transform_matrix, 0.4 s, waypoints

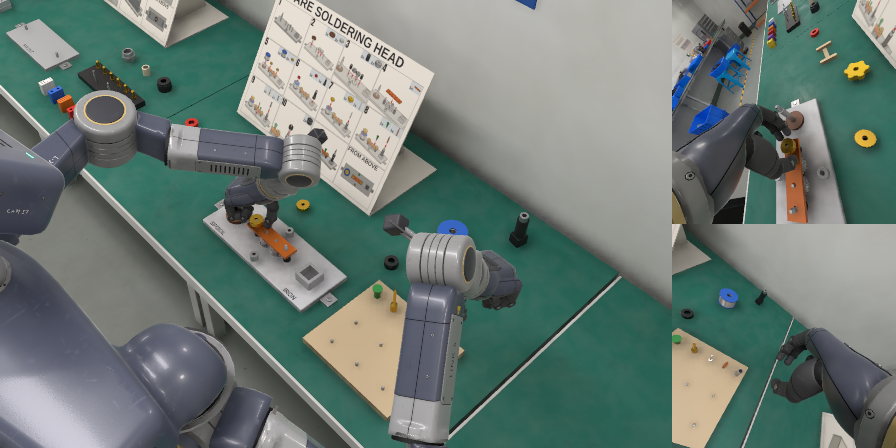R 478 -395 191, 0 0 -100, 97 -26 0, 30, tips 15 24 124, 24 69 125, 6 69 125, -10 40 66, -22 39 59. L 539 54 57, 0 0 -100, 7 -100 0, 31, tips 16 -24 124, 24 -70 125, 6 -70 125, -10 -40 66, -21 -39 60. Base. Camera -175 -587 1097, 56 37 -74, 54 -84 0
right matrix: 0.258 0.966 -0.004 0.478 0.966 -0.258 0.002 -0.395 0.001 -0.004 -1.000 0.191; gripper: 0.030; thumb: 0.015 0.024 0.124; index: 0.024 0.069 0.125; middle: 0.006 0.069 0.125; ring: -0.010 0.040 0.066; little: -0.022 0.039 0.059
left matrix: 0.998 0.065 0.003 0.539 0.065 -0.998 -0.002 0.054 0.003 0.002 -1.000 0.057; gripper: 0.031; thumb: 0.016 -0.024 0.124; index: 0.024 -0.070 0.125; middle: 0.006 -0.070 0.125; ring: -0.010 -0.040 0.066; little: -0.021 -0.039 0.060
base: 0.000 0.000 0.000

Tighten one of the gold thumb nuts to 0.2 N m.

right matrix: 0.259 0.966 -0.003 0.478 0.966 -0.259 0.002 -0.395 0.001 -0.004 -1.000 0.192; thumb: 0.014 0.024 0.124; index: 0.024 0.070 0.125; middle: 0.006 0.070 0.125
left matrix: 0.998 0.064 0.000 0.538 0.064 -0.998 -0.003 0.054 0.000 0.003 -1.000 0.057; gripper: 0.022; thumb: 0.015 -0.028 0.124; index: 0.024 -0.065 0.125; middle: 0.006 -0.065 0.125; ring: -0.010 -0.040 0.065
